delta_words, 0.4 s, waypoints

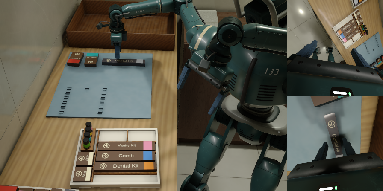R -127 884 1450, 0 100 1, 5 -1 100, 48. L 144 607 758, -32 95 -6, -66 -17 73, 110. Base. Camera 956, 0 62 78, 100 0 0

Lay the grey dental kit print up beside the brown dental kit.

R down 38 near 1 cw 1 L right 0 B500500500
